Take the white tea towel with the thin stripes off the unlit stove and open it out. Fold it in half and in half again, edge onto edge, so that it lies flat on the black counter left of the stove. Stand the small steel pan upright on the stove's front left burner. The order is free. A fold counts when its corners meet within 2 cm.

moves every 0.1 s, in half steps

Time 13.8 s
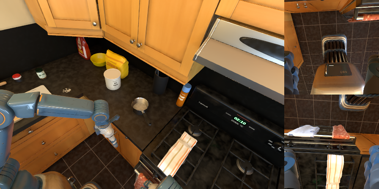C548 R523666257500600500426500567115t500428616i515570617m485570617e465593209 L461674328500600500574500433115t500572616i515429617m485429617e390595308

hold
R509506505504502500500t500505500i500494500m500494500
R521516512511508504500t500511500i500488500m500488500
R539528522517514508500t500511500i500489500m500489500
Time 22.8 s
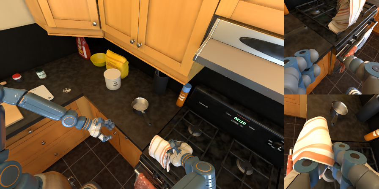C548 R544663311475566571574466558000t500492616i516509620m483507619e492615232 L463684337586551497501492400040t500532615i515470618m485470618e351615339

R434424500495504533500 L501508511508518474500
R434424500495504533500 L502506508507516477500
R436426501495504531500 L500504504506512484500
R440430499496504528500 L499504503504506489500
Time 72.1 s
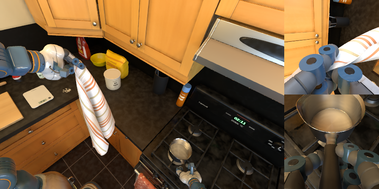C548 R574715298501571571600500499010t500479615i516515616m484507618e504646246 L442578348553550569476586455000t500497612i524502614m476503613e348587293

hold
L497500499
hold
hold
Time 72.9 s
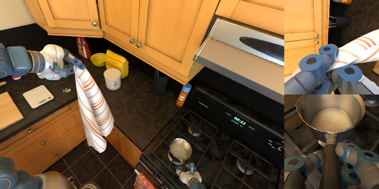C548 R574715298501571571600500499010t500479615i516515616m484507618e504646246 L442578348553550569476586455000t500497612i524502614m476503613e348587293

hold
hold
hold
hold
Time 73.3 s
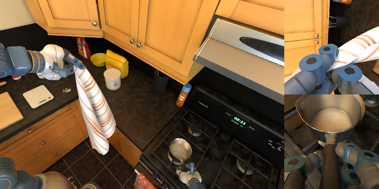C548 R574715298501571571600500499010t500479615i516515616m485508618e504646246 L442578348553550569476586455000t500497612i524502614m476503613e348587293

hold
Ri496476478m508490493
hold
hold
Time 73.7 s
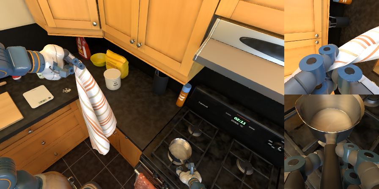C548 R574715298501571571600500499009t500480614i516515616m485508618e504646246 L442578348553550569476586455000t500497612i524502614m476503613e348587293

Rm508491495
Rm507490494
hold
Rm506487492
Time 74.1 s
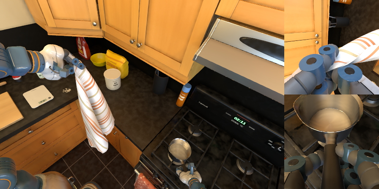C548 R574715298501571571600500499010t500480614i517515616m485509619e504646246 L442578348553550569476586455000t500497612i524502614m476503613e348587293

hold
hold
Ri495476477m506488493
hold
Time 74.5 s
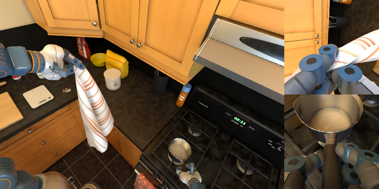C548 R574715298501571571600500499010t500480614i517515616m485509619e504646246 L442578348553550569476586455000t500497612i524502614m476503613e348587293

hold
hold
hold
hold
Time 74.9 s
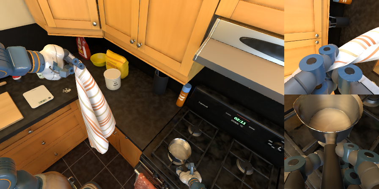C548 R574715298501571571600500499010t500480614i517515616m485509619e504646246 L442578348553550569476586455000t500497612i524502614m476503613e348587293

hold
hold
hold
hold
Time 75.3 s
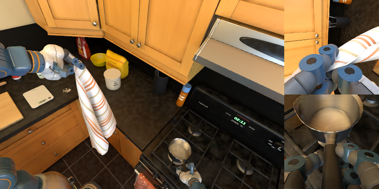C548 R574715298501571571600500499010t500480614i517515616m485509619e504646246 L442578348553550569476586455000t500497612i524502614m476503613e348587293

hold
hold
hold
Ri495475476
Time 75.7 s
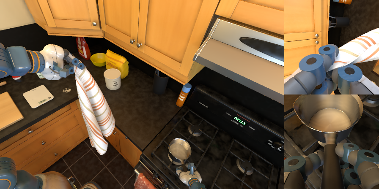C548 R574715298501571571600500499010t500480614i517515616m485509619e504646246 L442578348553550569476586455000t500497612i524502614m476503613e348587293

hold
hold
hold
hold
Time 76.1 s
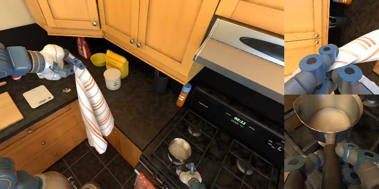C548 R574715298501571571600500499010t500480614i517515616m485509619e504646246 L442578348553550569476586455000t500497612i524502614m476503613e348587293

hold
hold
hold
hold
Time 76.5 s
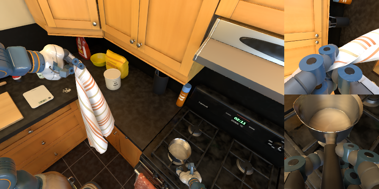C548 R574715298501571571600500499010t500480614i517515616m485509619e504646246 L442578348553550569476586455000t500497612i524502614m476503613e348587293

hold
hold
Rt500523482i494475475m506488493
hold
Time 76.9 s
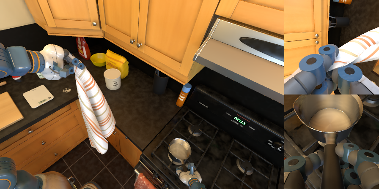C548 R574715298501571571600500499010t500480614i517515616m485509619e504646246 L442578348553550569476586455000t500497612i524502614m476503613e348587293

hold
hold
hold
hold
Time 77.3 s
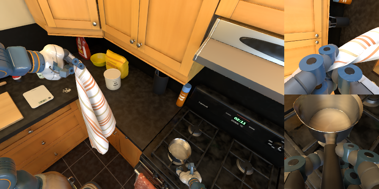C548 R574715298501571571600500499010t500480614i517515616m485509619e504646246 L442578348553550569476586455000t500497612i524502614m476503613e348587293

hold
hold
hold
hold
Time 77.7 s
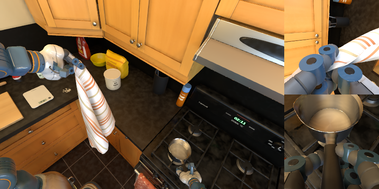C548 R574715298501571571600500499010t500480614i517515616m485509619e504646246 L442578348553550569476586455000t500497612i524502614m476503613e348587293

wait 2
Ri494474474m505488493
hold
R500498500500500500500t500520486i494477481m504490495
R500500500t500509495i498489493m502496498
